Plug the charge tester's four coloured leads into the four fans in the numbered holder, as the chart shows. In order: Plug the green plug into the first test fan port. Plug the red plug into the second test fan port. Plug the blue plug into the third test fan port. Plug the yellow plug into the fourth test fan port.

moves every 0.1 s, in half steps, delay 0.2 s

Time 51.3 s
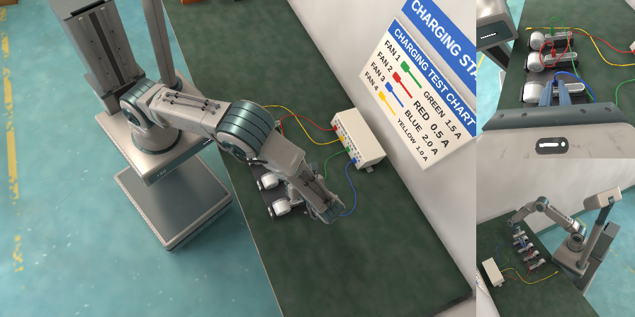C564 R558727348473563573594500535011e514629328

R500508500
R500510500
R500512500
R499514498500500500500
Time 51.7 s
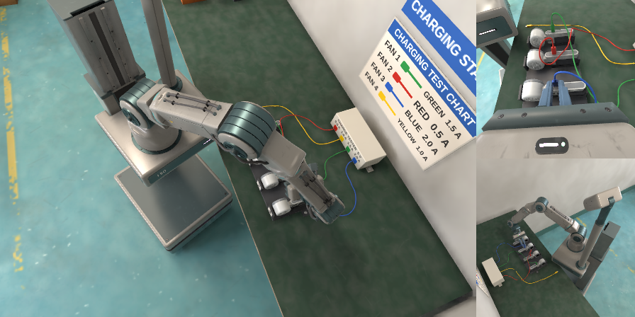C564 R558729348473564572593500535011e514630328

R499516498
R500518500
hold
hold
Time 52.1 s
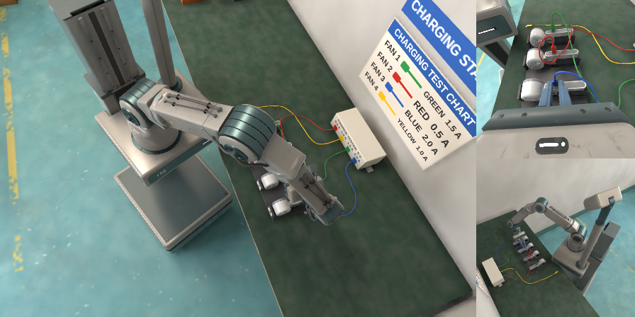C564 R558730348472563573593500536011e515631327

R500504500
R500498500
hold
R500496500
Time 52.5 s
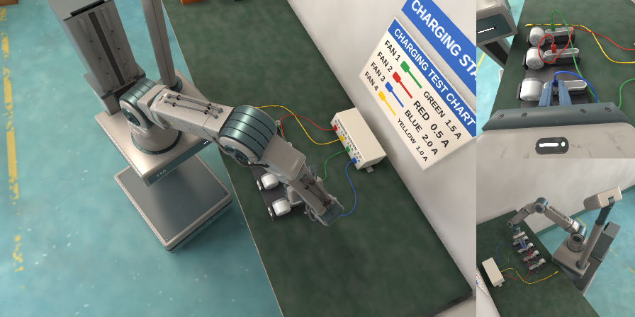C564 R558731348472563572593500536011e515632327

hold
hold
R500498500500500500513
hold
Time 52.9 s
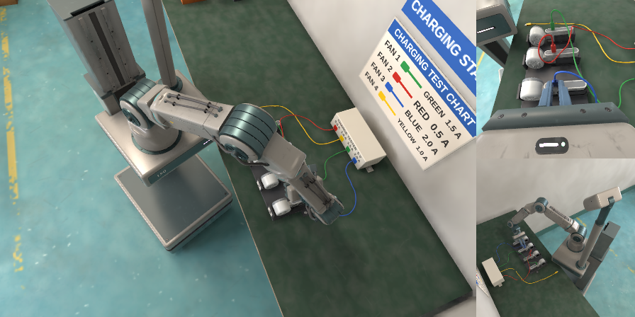C564 R558730348473564572593500536011e514631327

hold
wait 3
R504488489
R506476481
R504456478493506504500
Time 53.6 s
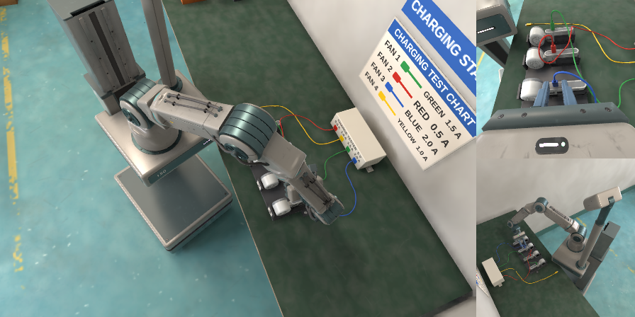C564 R558730348473564572593500536024e514631327

R497444486484512508500
R487440502476518510500
R479444517472522512500
R472450532470522515500
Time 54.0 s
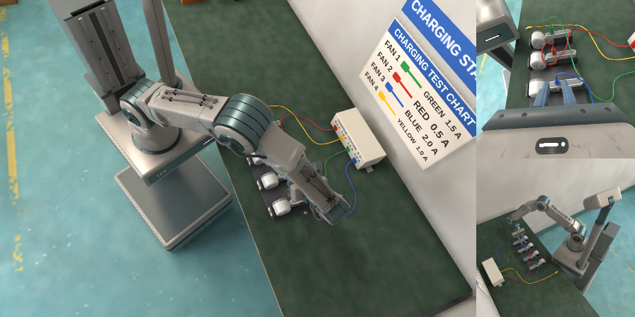C564 R558720345475570567596507528024e510621331

R466456544470522515500
R461462551469522514500
R456466556469524514500
R451472563470524515500
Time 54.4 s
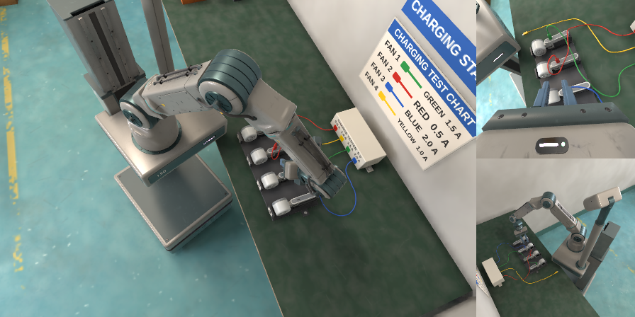C564 R553711352477579557597519512024e505609341

R448478566470522515500
R447484567470522515500
R446488570469522514500
R447492572469522514500
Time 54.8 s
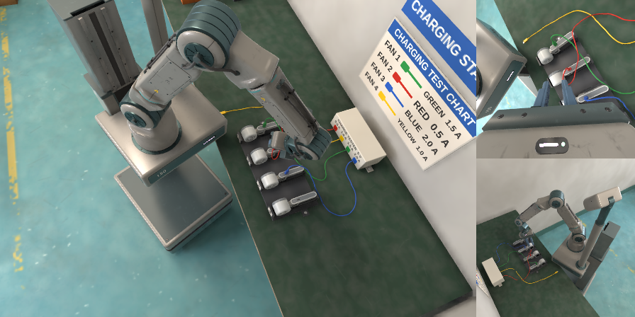C564 R543706364477588542595529491024e494596356

R445494573470522515500
R445500573470524515500
R445504573470524515500
R445508573469524514500
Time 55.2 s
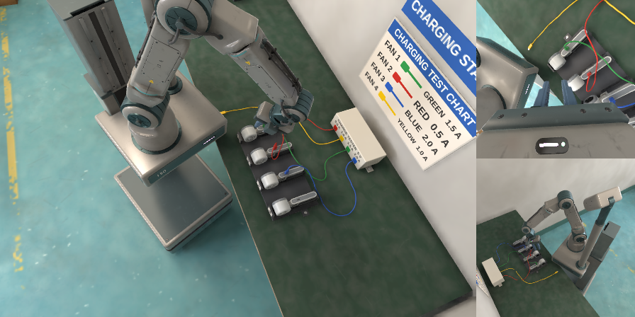C564 R530705381473593525587534466024e483588371

R446512570467522514500
R447518569467522514500
R448522566470524515500
R451528563470524515500
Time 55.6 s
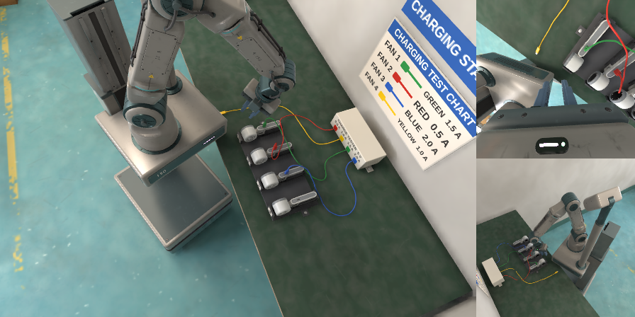C564 R520707394468594510579533447024e479587378

R454534559470524515500
R461542556469524514500
R463546550469524514500
R469550545471522513500
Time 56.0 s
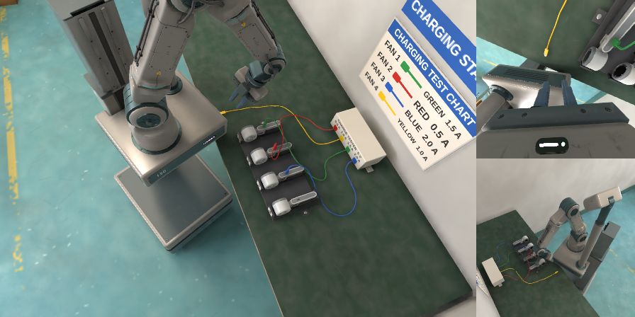C564 R510713406458591496565527429024e484589386

R471554539471522514500e546548578
R476558532470524515500e539554595
R481556525469524514500e525560608
R488550517474520511500e516560602
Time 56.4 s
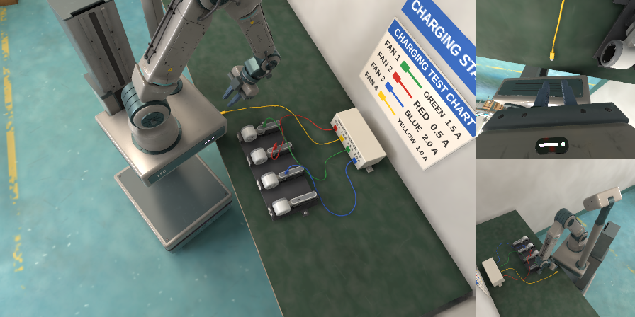C564 R504724415448584485550516415024e494597399

R492542511478516509500e507556590
R496530506483512506500e504544565
R499520503488508504500e503532541
R500510500496504502500e501516520
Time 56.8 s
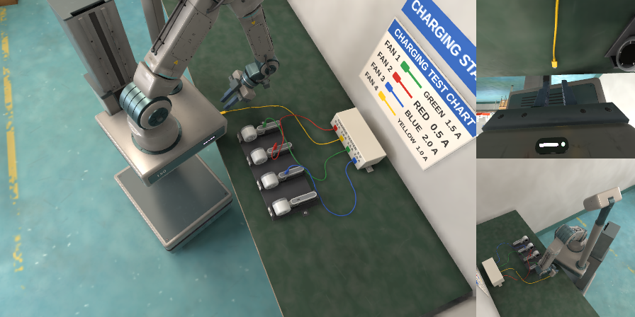C564 R502733419439576478537502407024e498609420

R499504498e501506506
R500500500500500500500
hold
R500500500
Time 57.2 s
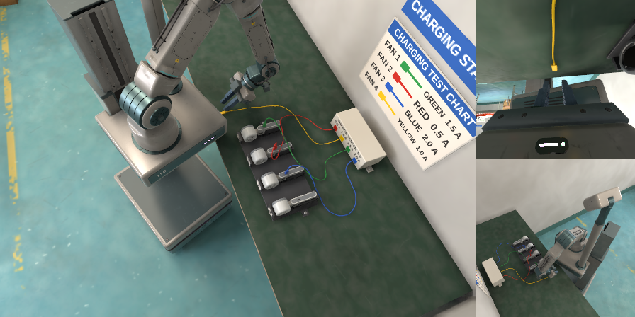C564 R501735419437574477535500406024e498613425

R499504498
R497512499e503510510
R497524499e502520521
R498534501e501530533
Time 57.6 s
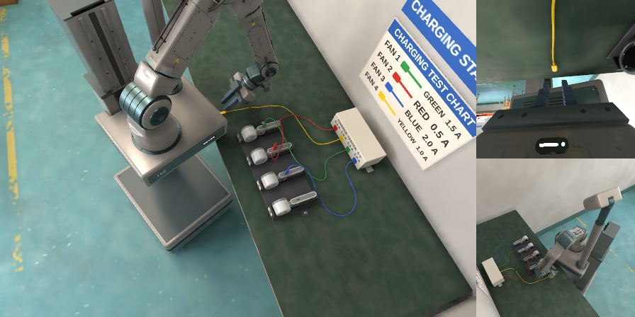C564 R501736419437574477535500406024e498613425

R497536499e502534535
R497530499e502530530
R500522500e500522522
R500516500e498518519
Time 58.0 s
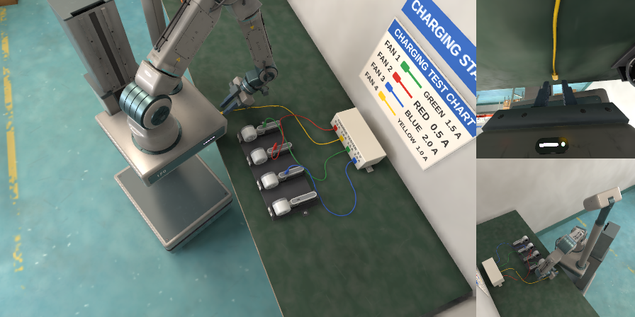C564 R501743419437574477535500406024e499620432

R500510500e496512513
Re497506508
hold
hold
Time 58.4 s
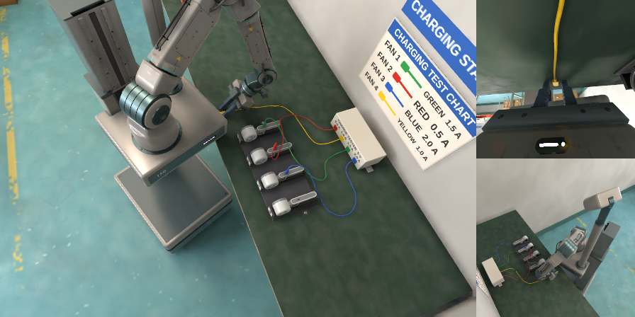C564 R501745419437574476535500406024e498623435

R500500500500500500476
hold
hold
hold
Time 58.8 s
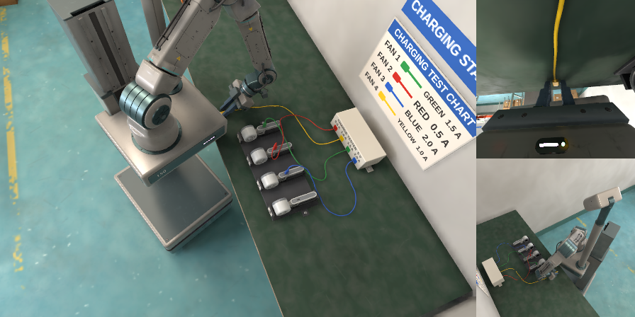C564 R501745418437574476535500406012e498623435

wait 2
R504484500502500499500e487492505
R512468501504498498500e476484505
R529450503512492494500e471464488
R547442505521484492500
R572434504528478488500
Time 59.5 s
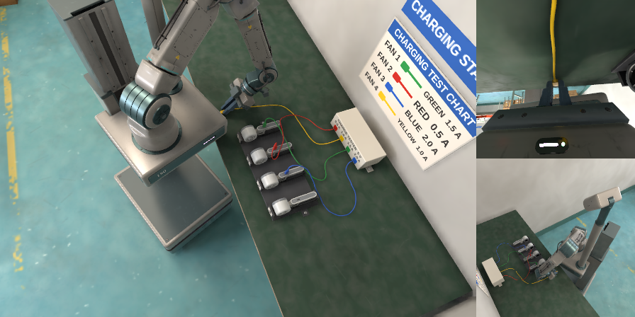C564 R502742419438575477535501406011e496621436

R589434502529476487500
R599438497529476486500
R602444493529478486500
R604448488529478487500
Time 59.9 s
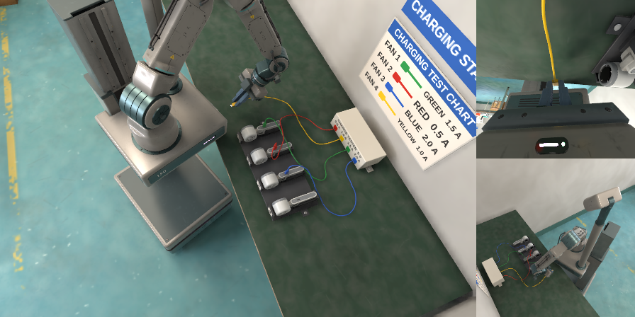C564 R518728420448584484550515415011e493609425

R606452480531478486500
R608456470529478487500
R606460462529478486500
R603466450529478486500
